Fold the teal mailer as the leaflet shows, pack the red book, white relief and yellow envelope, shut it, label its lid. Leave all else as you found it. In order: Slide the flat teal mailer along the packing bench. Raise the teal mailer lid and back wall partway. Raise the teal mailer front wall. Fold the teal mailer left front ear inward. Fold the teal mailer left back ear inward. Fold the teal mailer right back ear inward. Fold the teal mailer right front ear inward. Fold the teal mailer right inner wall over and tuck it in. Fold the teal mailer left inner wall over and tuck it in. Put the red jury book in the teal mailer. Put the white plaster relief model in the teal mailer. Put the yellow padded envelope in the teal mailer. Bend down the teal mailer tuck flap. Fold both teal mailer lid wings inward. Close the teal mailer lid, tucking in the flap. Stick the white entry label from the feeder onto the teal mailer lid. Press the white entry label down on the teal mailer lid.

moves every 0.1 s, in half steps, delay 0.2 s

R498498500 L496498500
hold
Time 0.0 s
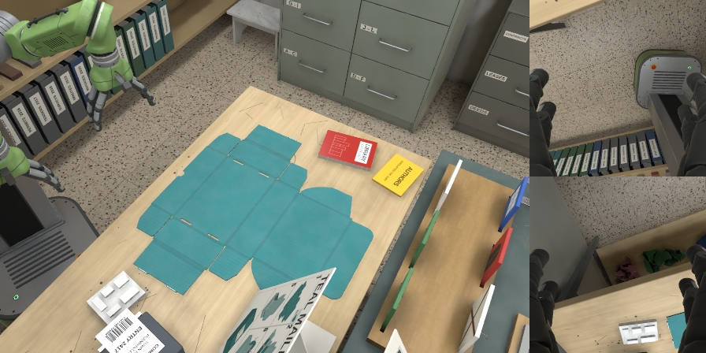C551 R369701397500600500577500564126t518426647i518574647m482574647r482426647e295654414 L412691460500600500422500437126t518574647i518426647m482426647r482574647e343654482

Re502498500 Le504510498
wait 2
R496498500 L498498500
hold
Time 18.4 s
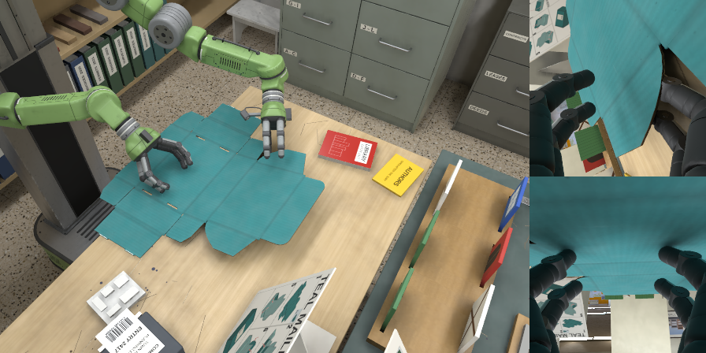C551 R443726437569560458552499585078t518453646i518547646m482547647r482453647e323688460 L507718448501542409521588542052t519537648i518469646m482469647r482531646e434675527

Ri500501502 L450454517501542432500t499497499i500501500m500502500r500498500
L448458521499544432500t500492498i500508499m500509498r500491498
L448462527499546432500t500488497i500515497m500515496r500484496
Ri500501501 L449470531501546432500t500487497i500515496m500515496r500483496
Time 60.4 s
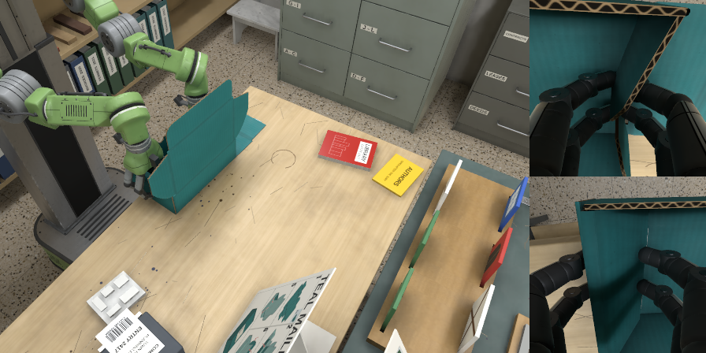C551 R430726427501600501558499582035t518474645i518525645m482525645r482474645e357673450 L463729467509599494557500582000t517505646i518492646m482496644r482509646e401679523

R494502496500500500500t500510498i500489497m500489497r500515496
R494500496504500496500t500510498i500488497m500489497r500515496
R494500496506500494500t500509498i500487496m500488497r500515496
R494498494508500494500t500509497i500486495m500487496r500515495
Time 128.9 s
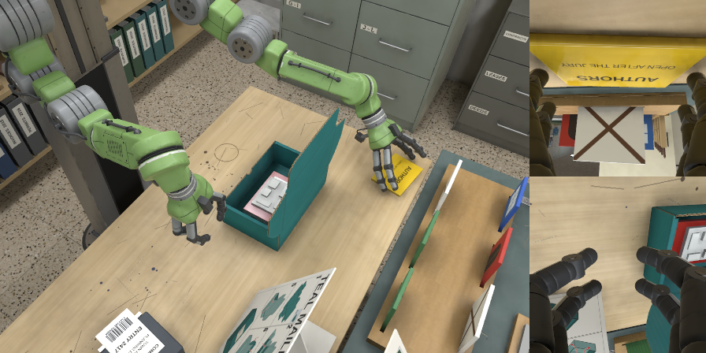C551 R471698380519597512550480584037t518473646i518526647m482526647r482475646e404660422 L594727442554570453566500575126t519574647i518426646m482426646r482574647e491667503

Lt500497500i500503500m500504500r500497500
L498500502t500495500i500506500m500506500r500495500
Lt500495500
Lt500495500i500506501m500505500r500496500
Lt500496500i500506501m500504500r500496500
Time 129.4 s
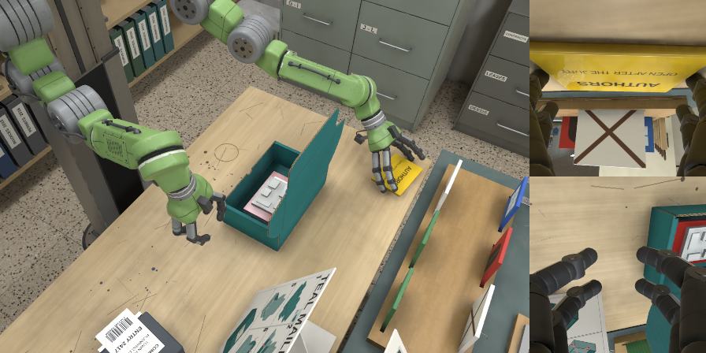C551 R471698380519597512550480584037t518473646i518526647m482526647r482475646e404660422 L594728442554570453566500575126t518572646i518428646m482431647r482570647e492667503

Lt500496500i500506501r500496500
Lt500499501i500505502m500503501r500499501
Lt500494502i500511503m500509502r500493502
Lt500490503i500518504m500515503r500487503
Lt500488503i500520504m500515502r500485502
Lt500487502i500521503m500512501r500488501
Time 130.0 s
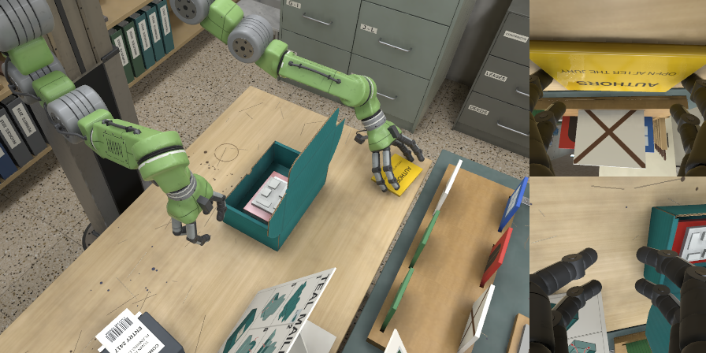C551 R471698380519597512550480584037t518473646i518526647m482526647r482475646e404660422 L594728442554570453566500575121t518568647i518431646m482440648r482562648e492667503

Lm500507500
Lt501490501i500517502m500501499r500499499
Lt501493501i500513502m500495499r500505499
Lt500496501i500508502
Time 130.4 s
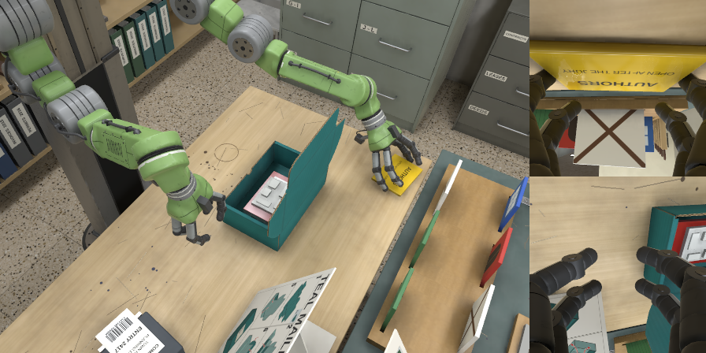C551 R471698380519597512550480584037t518473646i518526647m482526647r482475646e404660422 L594728442554569453566500575116t518565647i518434647m482454649r482549650e492667503

Lt500499500i500502500m500500501r500501500
Lt500501500i500499500m500503501r500497501
Lt500501500i500499500
hold
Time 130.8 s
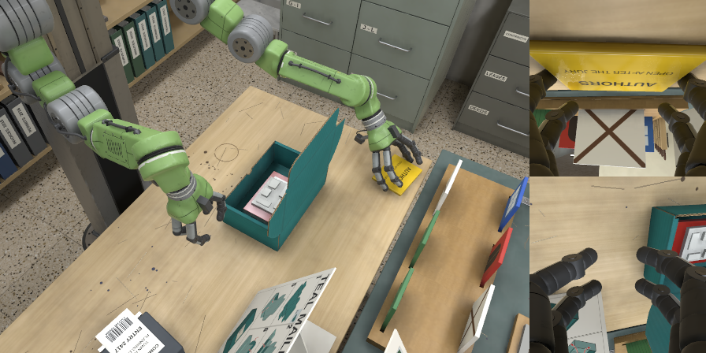C551 R471698380519597512550480584037t518473646i518526647m482526647r482475646e404660422 L595728442554569453566500575116t518565647i518434646m482451649r482552649e492667503

hold
hold
hold
L490488506
L480474514
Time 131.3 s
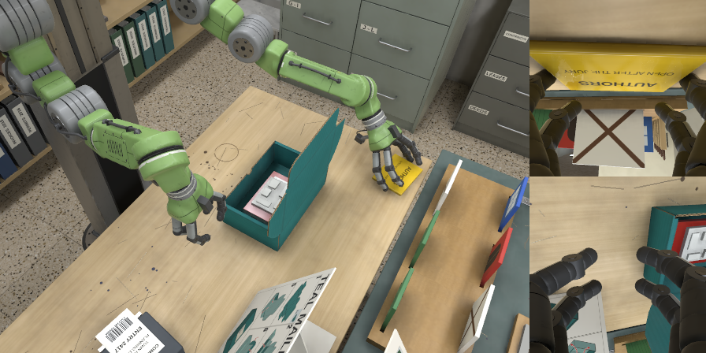C551 R471698380519597512550480584037t518473646i518526647m482526647r482475646e404660422 L595728442554569453566500576118t518567647i518433646m482453649r482549650e492667503

L468462525500500500500t500499501i500500501
L455464535502502502500m500499500r500501500
L443470545504502504500t500497500i500502500m500490499r500507498
L437474551504504506500i500503500m500487498r500510498
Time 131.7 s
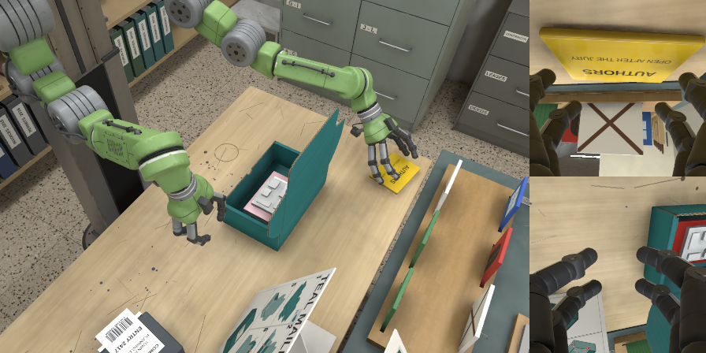C551 R471698380519597512550479584037t518473646i518526647m482526647r482475646e404660422 L589722446553570453566500575118t518566647i518432647m482453650r482549650e484674507

L433478553504504506500i500504500m500488498r500510498
L437480549504504506500t500499499i500503500m500492498r500507498
L459488531
Lr500502499
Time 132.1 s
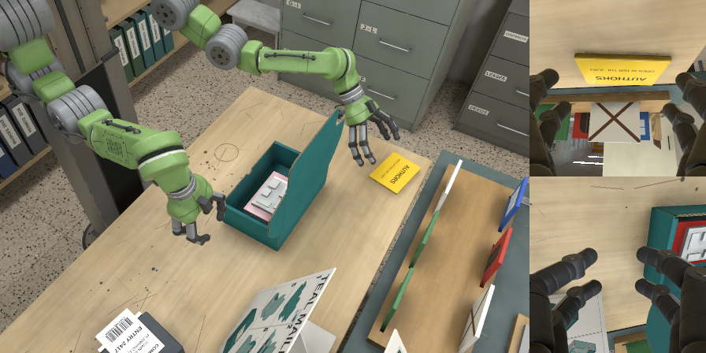C551 R471698380519597512550479584037t518473646i518526647m482526647r482475646e404660422 L575717457550574454568500574111t518563647i518437647m482440648r482560648e473681514

hold
Lr500501500
hold
hold
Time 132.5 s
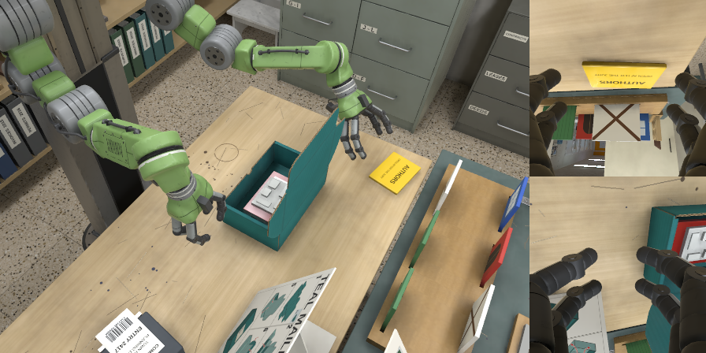C551 R471698380519597512550480584037t518473646i518526647m482526647r482475646e404660422 L574717458549574454568500573109t518563646i518438647m482438647r482562647e471682514

L512502492500500498500t500505501i500494500m500494500r500506500
L526508480498500498500t500510501i500489500m500489500r500511500
L534510473498500498500t500507501i500490500m500490500r500510500
L536510473498500496500t500506500
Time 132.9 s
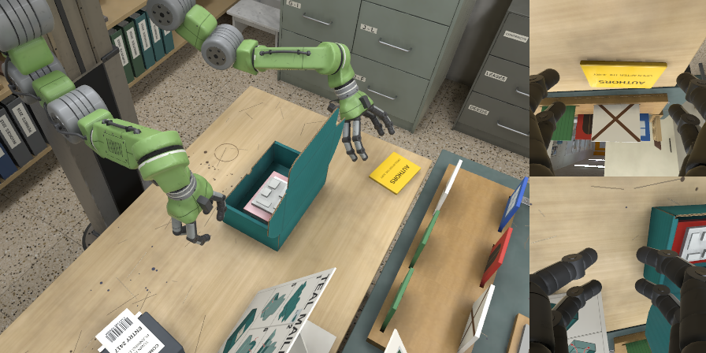C551 R470698380519597512550480584037t518473646i518526647m482526647r482475646e404660422 L576718456549574454568500573121t518568647i518431647m482432647r482568647e474680513

L536508473498500496500t500503499
L532508473496500496500
L532508473
L532510475498500496500
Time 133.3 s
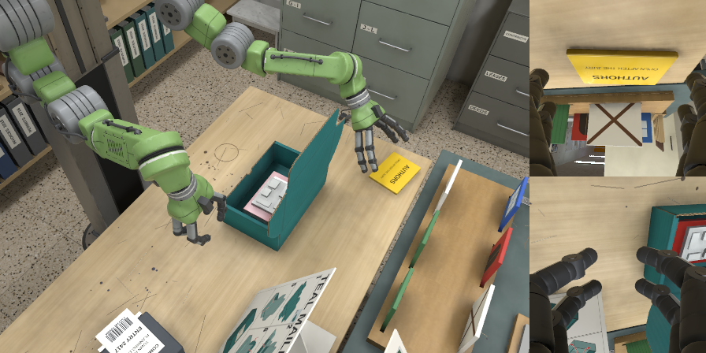C551 R471698380519597512550480584037t518473646i518526647m482526647r482475646e404660422 L584720450551572452568500573126t518574647i518426647m482426647r482574647e481676510

L534508473498500496500
L534512473496500496500
L528512478
L518516486
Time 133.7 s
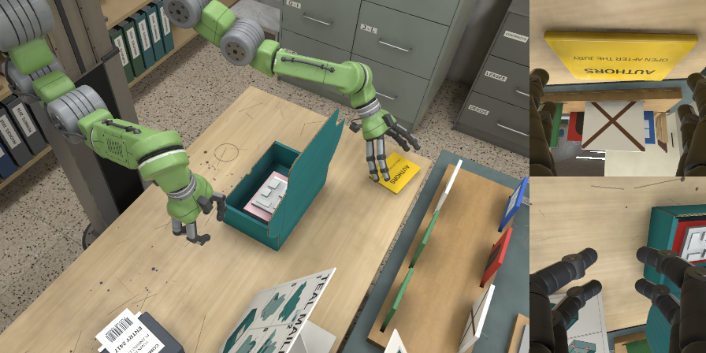C551 R471698380519597512550480584037t518473646i518526647m482526647r482475646e404660422 L592723444552570451568500573126t518574646i518426647m482426647r482574647e488670505

L508514492
L500514498
L496514502
L496514502
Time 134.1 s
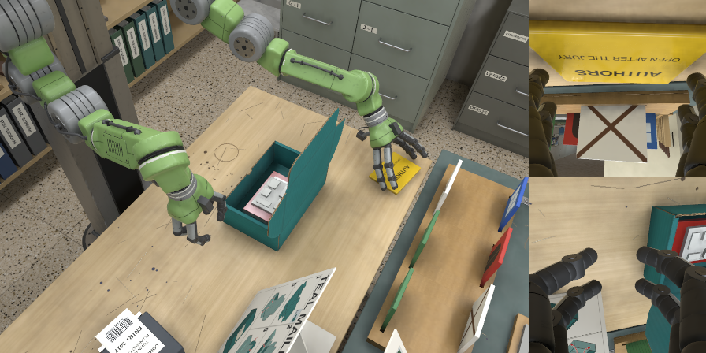C551 R471698380519597512550480584037t518473646i518526647m482526647r482475646e404660422 L595726442552569451568500573126t518574646i518426647m482426647r482574647e492666503

hold
hold
hold
Lt501496501i500503500m500502500r500497500
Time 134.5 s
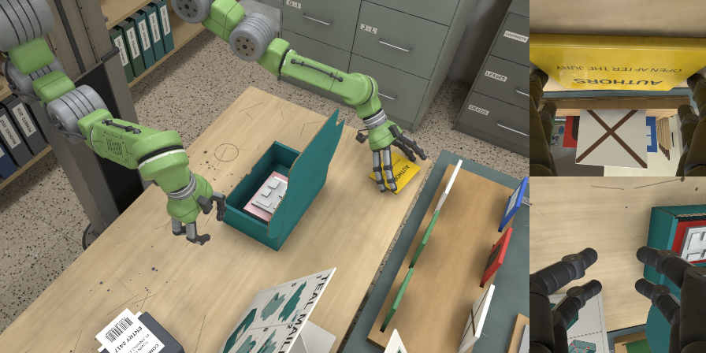C551 R471698380519597512550480584037t518473646i518526647m482526647r482475646e404660422 L595728442553569450568500573126t518574646i518426646m482427647r482573647e493666503

Lt501494500i500505500m500505500r500495500
hold
Lt500494500i500506500m500504499r500497499
Lt500495501i500507501m500504500r500496500
Li500505501m500501500r500499500
Lt501495502i500510503m500506502r500494502
L496504502t501490503i500516504m500512503r500488503
Lt501487503i500521505m500517503r500483503
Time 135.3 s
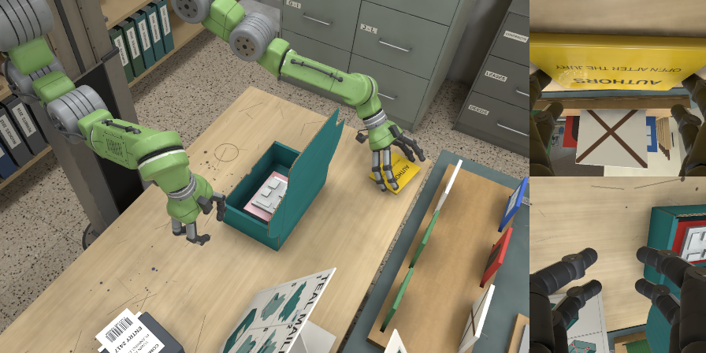C551 R471698380519597512550480584037t518473646i518526647m482526647r482475646e404660422 L595728442553569451568500573124t518569646i518429645m482434647r482567647e493666503

Li500519504
Lt500487502i500520503m500509500r500491500
hold
Li500518502m500501499r500499499
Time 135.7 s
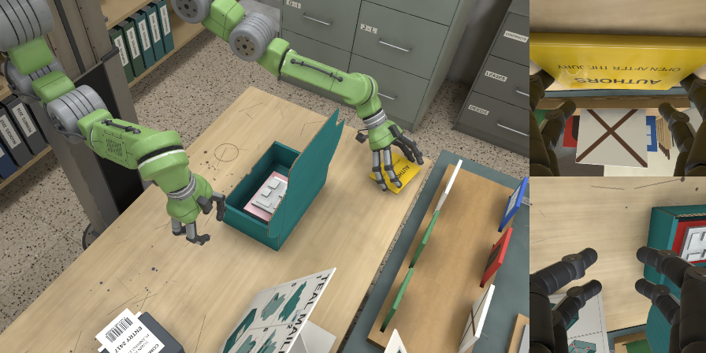C551 R470698380519597512550480584037t518473646i518526647m482526647r482475646e404660422 L595728442553569451568500573118t518567647i518432647m482450650r482550650e493666503

Lt501492501i500514502m500496499r500504499
Lt501495501i500510502m500492499r500508499
Lt501497500i500508502m500491499r500509499
Lt500498500i500506502m500491499r500509499
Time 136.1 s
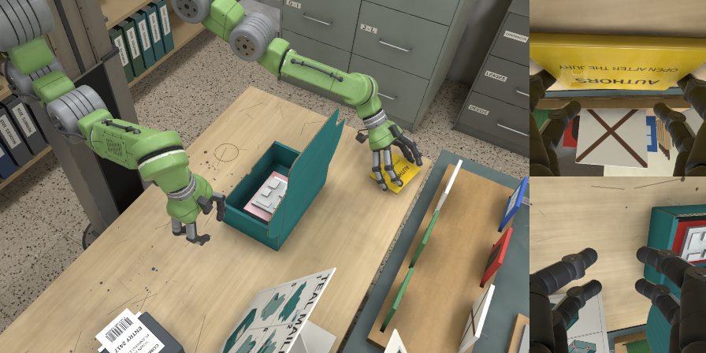C551 R471698380519597512550479584037t518473646i518526647m482526647r482475646e404660422 L595728442553569450568500573115t518565647i518434646m482451649r482550649e493666503

Lt500499500i500505501m500493499r500507499
Li500504501m500495499r500505499
L494506504t500499500i500503501m500496499r500504499
L486506510504498502500t501500500r500503499
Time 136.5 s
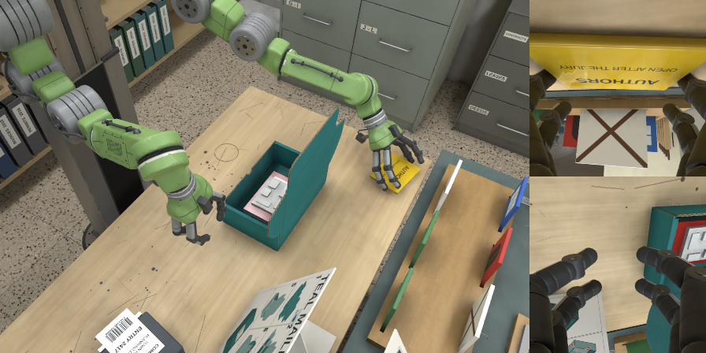C551 R471698380519597512550480584037t518473646i518526647m482526647r482475646e404660422 L595728442553569450568501573116t518565647i518434646m482441648r482560648e493666503

L474506516504498504500
L464506523506498504500i500502501m500498500r500502500
L460506527506496506500t500498501i500503501m500501500r500499500
L451506531508496508500t500496501i500505501m500503501r500497501
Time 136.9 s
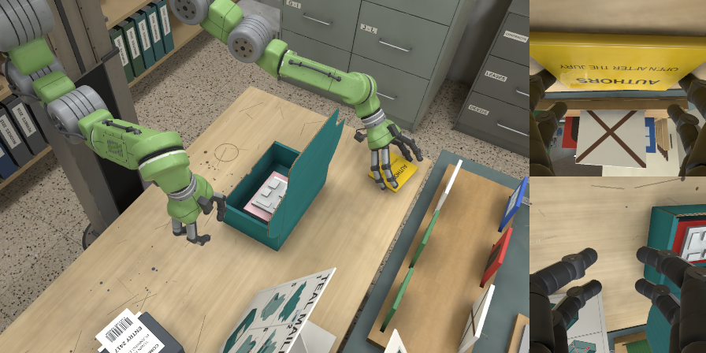C551 R471698380519597512550479584037t518473646i518526647m482526647r482475646e404660422 L592728444552570452567501574117t518566646i518434646m482438647r482563647e488670505

L443506533510494512500t500493502i500510502m500508502r500492502
L439506535512494514500t500492501i500511502m500508501r500491501
L437506537512494514500t501491502i500512502m500507501r500492501
L437506537512492514500
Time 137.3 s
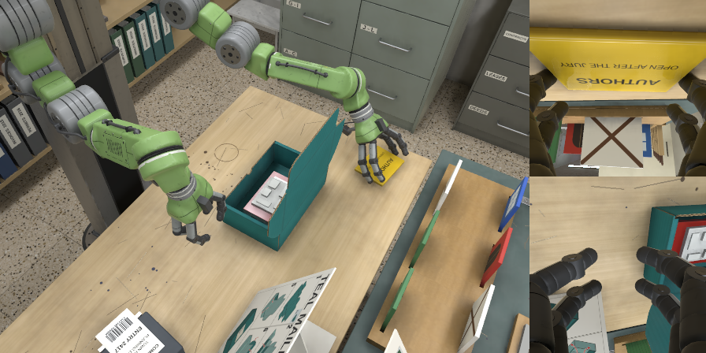C551 R471698380519597512550480584037t518473646i518526647m482526647r482475646e404660422 L583728450549576458564501577115t518566647i518435647m482442648r482559648e480677508

L437506537512492514500t501494501i500509502m500500499r500501500
L437508537512492514500t500495500i500506501m500497499r500504499
L437508537512492516500t500497500i500505501m500495499r500506499e468518511
L437508537512492518500i500504501m500495499r500505499
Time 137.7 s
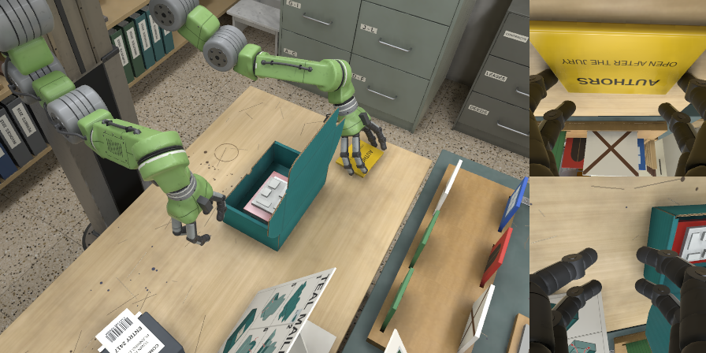C551 R471698380519597512550479584037t518473646i518526647m482526647r482475646e404660422 L570728457544583466560500580113t518564647i518435647m482447648r482554649e471681511

L437506537512492518500t500498501i501504501m500495499r500504499
L437506535512492516500i501503500r500503499
L441506533512492516500t501498501m500497500r500503500
L460506523i500502501m500498500r500502500
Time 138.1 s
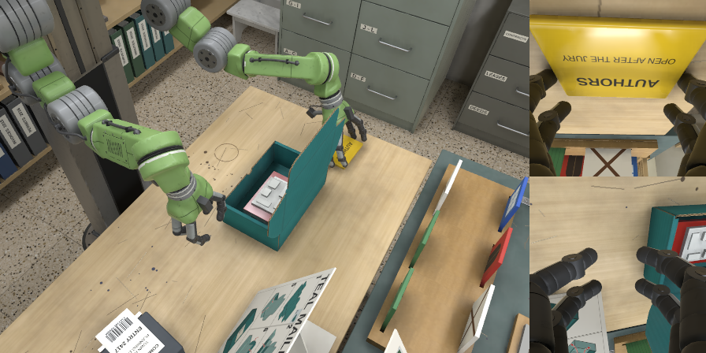C551 R471698380519597512550479584037t518473646i518526647m482526647r482475646e404660422 L558729464537590475555501584114t518565647i518435646m482441647r482560647e465683514

Lt501498500
Lr500501500
L496504504m500499500
hold
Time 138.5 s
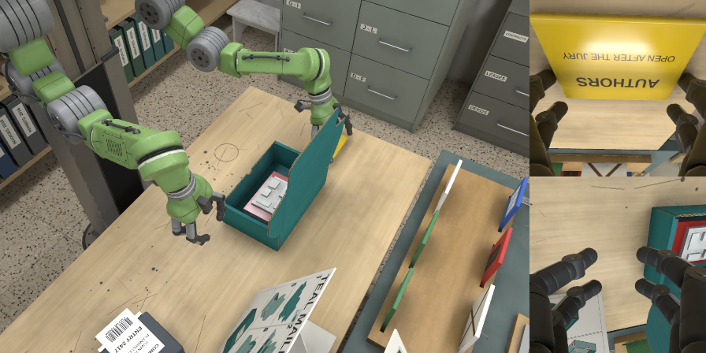C551 R470698380519597512550479584037t518473646i518526647m482526647r482475646e404660422 L551729468533592480553500585116t518565647i518434646m482438647r482562647e463683514

Lm500501500r500499500
Lt500499500i500501500m500501500r500499500
Lt500501500i500499500m500499500r500501500
L496502502t500502500r500502500
L498500502t500502500i500498500m500497500r500503500
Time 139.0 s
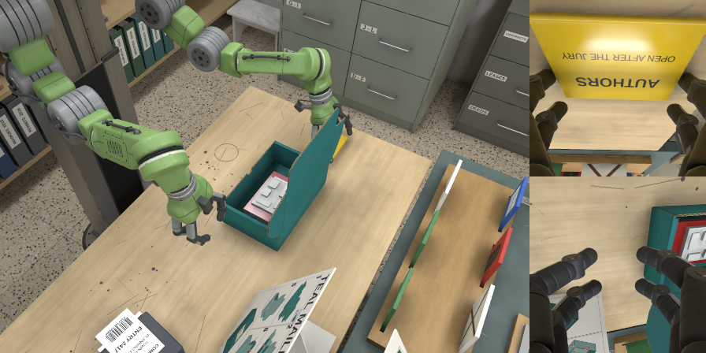C551 R471698380519597512550480584037t518473646i518526647m482526647r482475646e404660422 L551729468532592480553500585116t518565646i518433646m482439647r482562647e462683514

L498498502t500503500i500497500m500497500r500503500
Lt500505500i500494500m500493500r500506500
L498496502t500506501i500494501m500491500r500508500
L496496502502500502500i500497501
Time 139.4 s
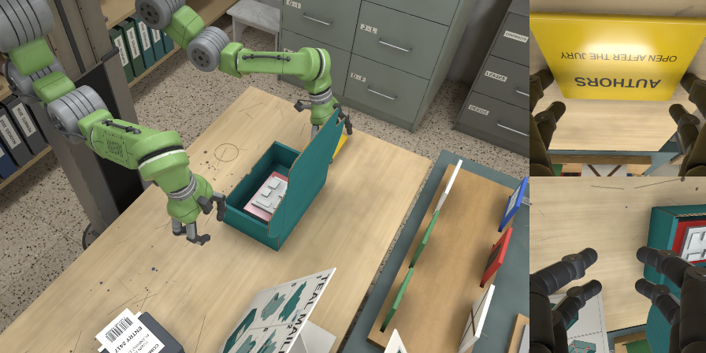C551 R471698380519597512550480584037t518473646i518526647m482526647r482475646e404660422 L551729468532593480553500585123t518569646i518430646m482435647r482566647e462683514

L492498506510500516500
L488500510519500530500m500499500r500501500
L486500512523500540500
L484502512525498540500
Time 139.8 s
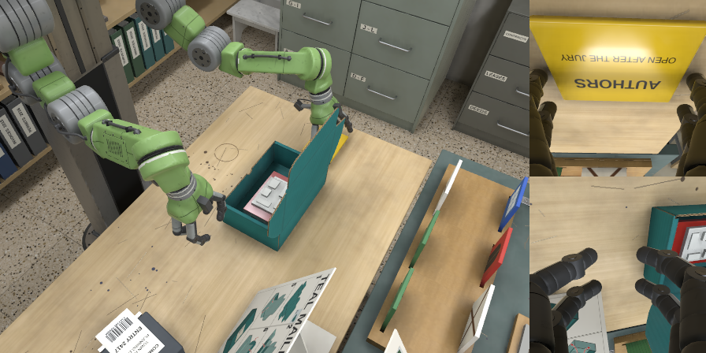C551 R470698380519597512550480584037t518473646i518526647m482526647r482475646e404660422 L550729469525596484553500585126t518574647i518425647m482426647r482573647e467680512

L488504510519498530500
L492508506510500516500t501497500i500503500m500503500r500497500
L494506506504500508500t501495500i500506500m500505500r500495500
hold
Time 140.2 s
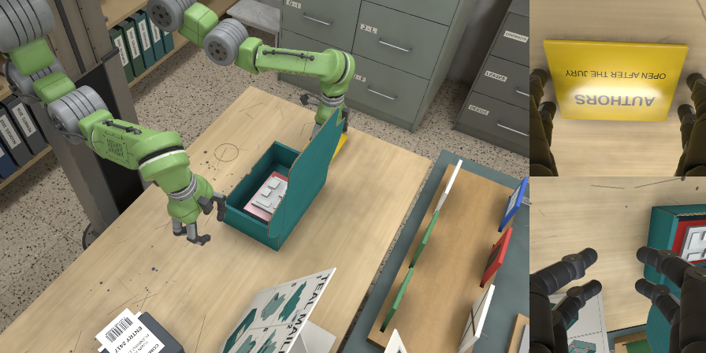C551 R471698380519597512550480584037t518473646i518526647m482526647r482475646e404660422 L547730471502600499552500585126t518574647i518426647m482426647r482574647e477672507

L496502502500500500500t500496500i500504500m500504500r500496500
Lm500504500r500496500
Lt500501500m500501500r500499500
Lt500496501i500508502m500507502r500493502
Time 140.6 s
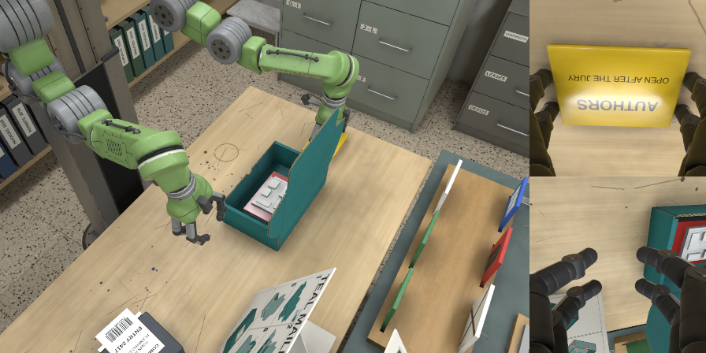C551 R471698380519597512550480584037t518473646i518526647m482526647r482475646e404660422 L546731472500600500552500585123t519570647i518431646m482430647r482570647e477671507

Lt500491503i500515504m500514504r500486504
Lt500489503i500518504m500518504r500482504
hold
hold
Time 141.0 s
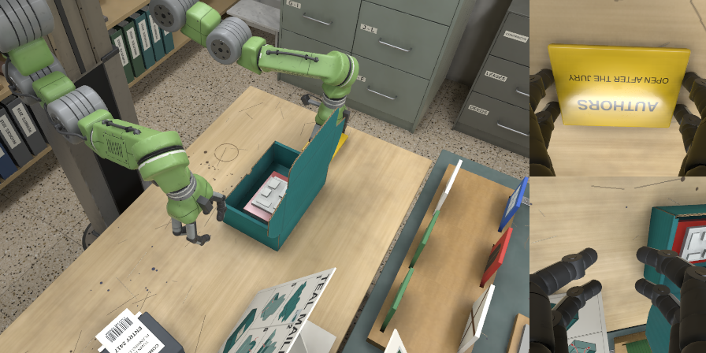C551 R471698380519597512550479584037t518473646i518526647m482526647r482475646e404660422 L546731472500600500552500585118t519568648i518433647m482433647r482567647e477671506

hold
Lt500492502
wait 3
L498498504
L498490504m500511502
L498476502
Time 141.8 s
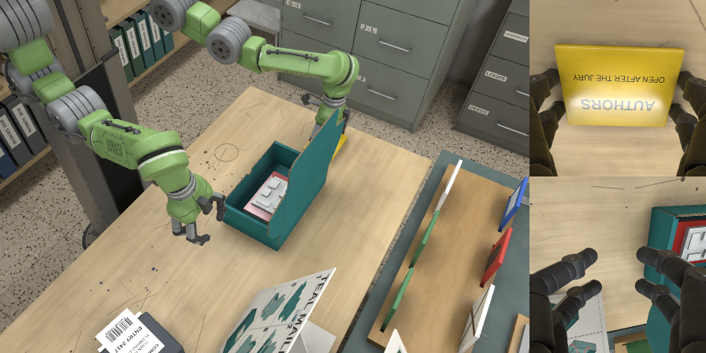C551 R470698380519597512550479584037t518473646i518526647m482526647r482475646e404660422 L546730472500600500552500585110t519564649i518438649m482438648r482563648e478671507

L494462502
L490452502
L488450502
L492466502i500509501
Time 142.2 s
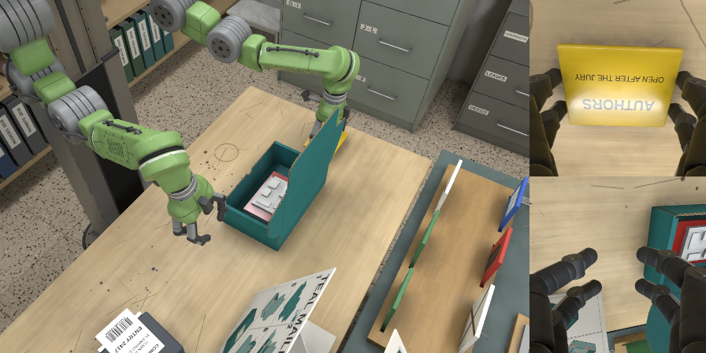C551 R471698380519597512550480584037t518473646i518526647m482526647r482475646e404660422 L546725472500600500552500585107t519563649i518440649m482439649r482562649e477669507

hold
Lr500489502
hold
hold
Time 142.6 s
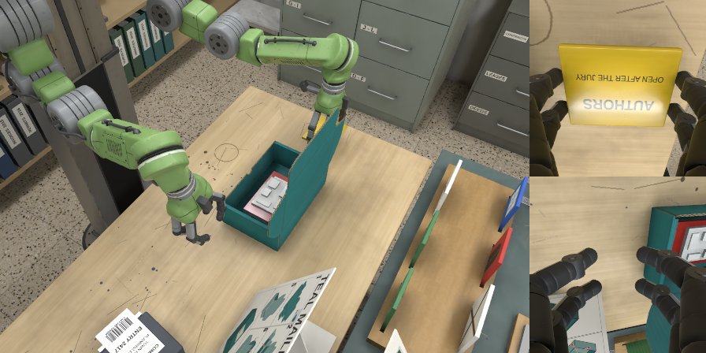C551 R471698380519597512550480584037t518473646i518526647m482526647r482475646e404660422 L545720472500600500552500585106t519563649i518441649m482440649r482562649e476667507

hold
L488464496e498492496
L476434488e496482494
Re502500498 L463434469e488476486
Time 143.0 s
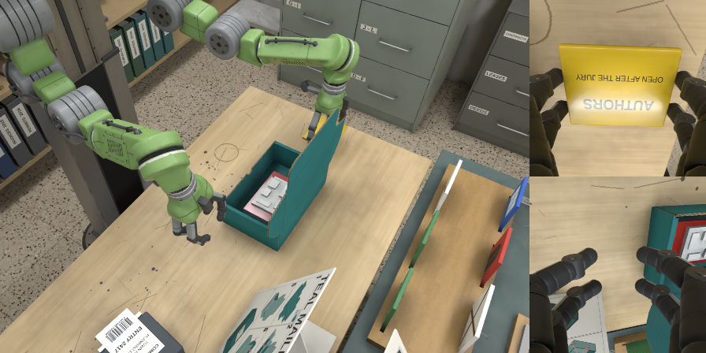C551 R471698380519597512550480584037t518473646i518526647m482526647r482475646e404660422 L545719472500600500552500585106t519562649i518441649m482440649r482561649e476667507

L451454449
L443472433
L441486423
L443494421
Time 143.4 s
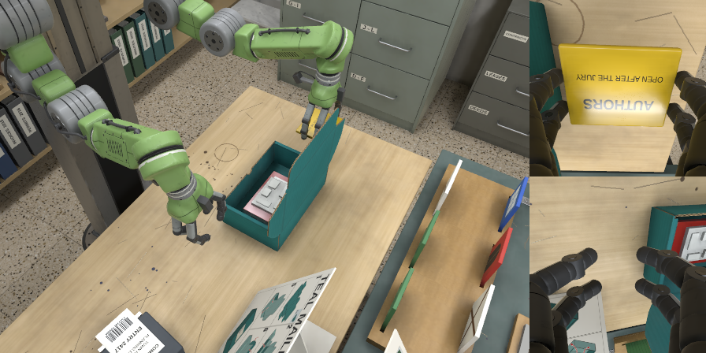C551 R471698380519597512550480584037t518473646i518526647m482526647r482475646e404660422 L537707464500600500552500585106t519562649i518441649m482440649r482561649e472663503

L445496421
L445498421
L447500419
L449502417
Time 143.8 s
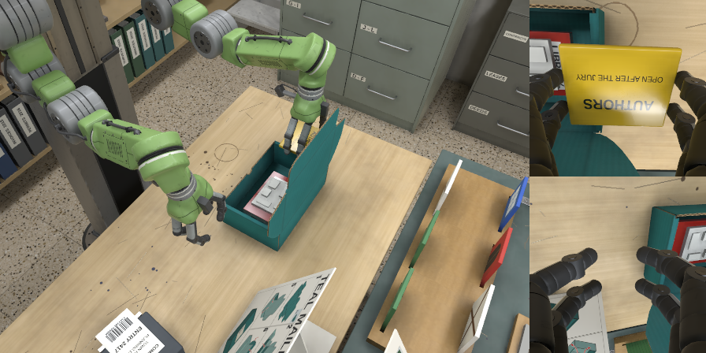C551 R471698380519597512550480584037t518473646i518526647m482526647r482475646e404660422 L525706447500600500552500585105t519562649i518441649m482440649r482561649e468661496

L449504417
L449502419
L451502425498502500500
R498498502 L469500453
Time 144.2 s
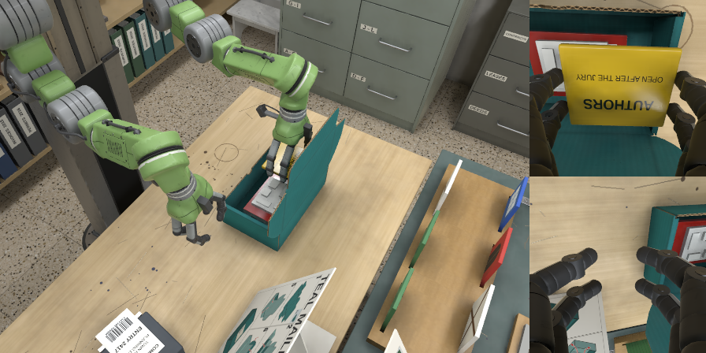C551 R471698380519597512550480584037t518473646i518526647m482526647r482475646e404660422 L514707430500600501552499585105t519562649i518441649m482440649r482561649e465658487

hold
L498498502
hold
hold
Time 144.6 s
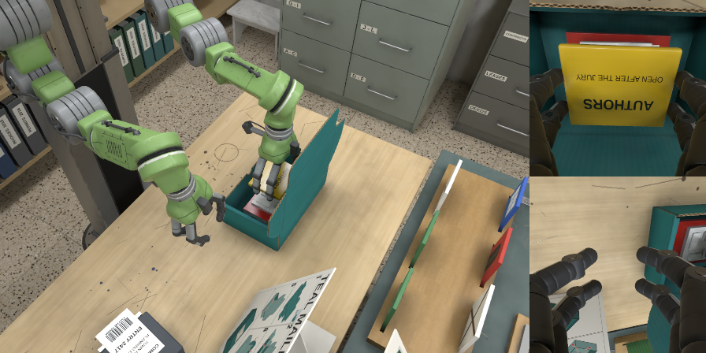C551 R470698379519597512550479584037t518473646i518526647m482526647r482475646e404660422 L509708421500600500553500585105t519562649i518441649m482440649r482561649e464657483

hold
L500500504
hold
L500500504
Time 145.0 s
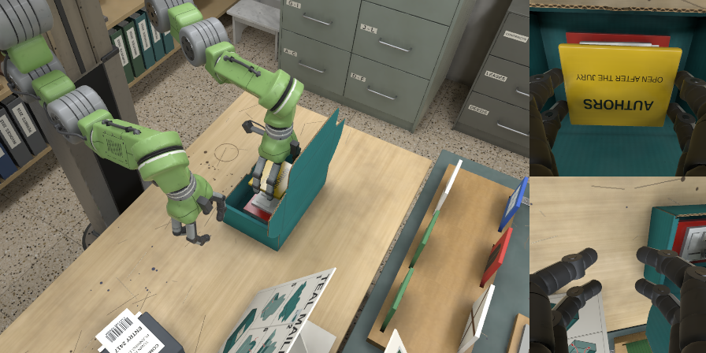C551 R470698380519597512550479584037t518473646i518526647m482526647r482475646e404660422 L509708421500600500553500585105t519562649i518441649m482440649r482561649e464657483

hold
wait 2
L500522502e502518500
L502546502
L502560502
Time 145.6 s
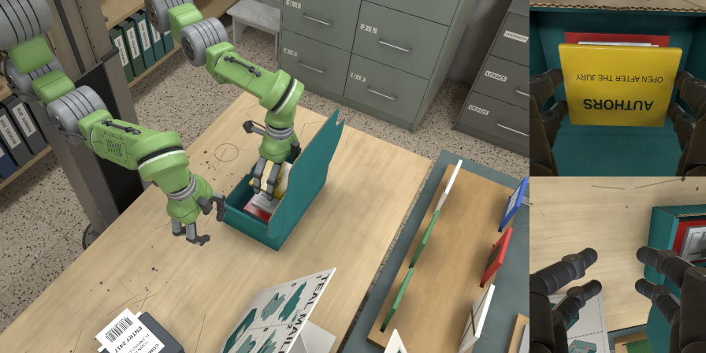C551 R470698380519597512550479584037t518473646i518526647m482526647r482475646e404661422 L509708421500600500553500585105t519562649i518441649m482440649r482561649e464658483

L502552500
L500542502
L498524502t500497500i500506501m500506501r500492501
L498510504t500499500i500502500m500502500r500497500
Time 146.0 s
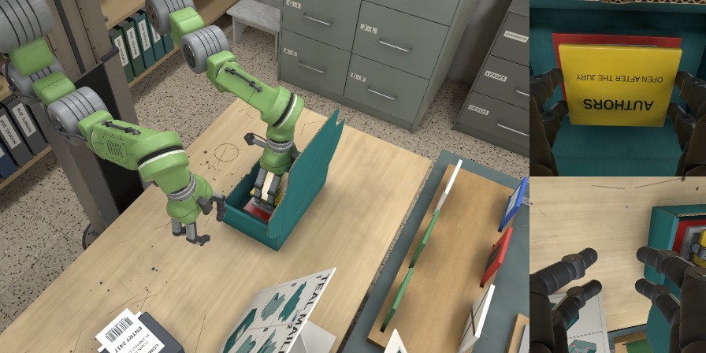C551 R471698380519597512550479584037t518473646i518526647m482526647r482475646e404661422 L510720421500600500553500585105t519562649i518441649m482440649r482561649e464663483

Lt500501500i500499500m500499500r500501500
Lt500501500i500499500m500499500r500501500
Lt500502501i500499501m500498501r500502501
Lt500502501i500498501m500498501r500502501
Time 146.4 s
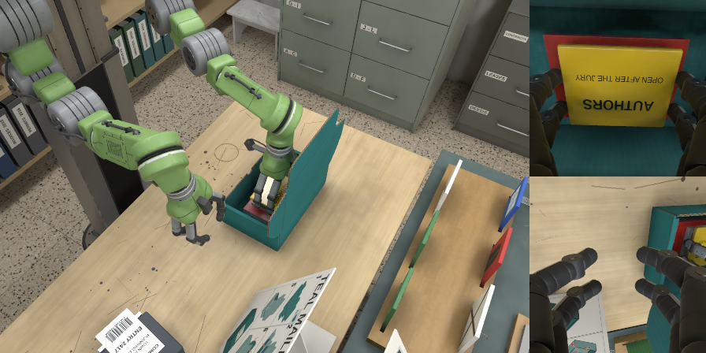C551 R470698380519597512550479584037t518473646i518526647m482526647r482475646e404661422 L510722421500600500553500585109t519564649i518439649m482438649r482563648e464664484

Lt500507499i500494500m500495500r500504500
Lt500508498i500492499m500493499r500506499
Li500492498m500493498r500507498
Lm500494498
